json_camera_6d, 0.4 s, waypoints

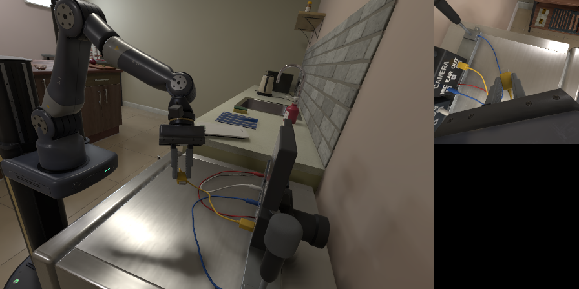R -89 74 499, 2 99 -13, -95 -2 -31, 22. Base. Camera 1386, 15 -91 -40
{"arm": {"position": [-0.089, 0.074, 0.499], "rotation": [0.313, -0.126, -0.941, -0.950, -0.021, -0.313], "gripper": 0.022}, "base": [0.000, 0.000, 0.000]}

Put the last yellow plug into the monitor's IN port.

{"arm": {"position": [-0.036, 0.066, 0.481], "rotation": [0.642, -0.156, -0.751, -0.731, 0.169, -0.661], "gripper": 0.000}, "base": [0.000, 0.000, 0.000]}
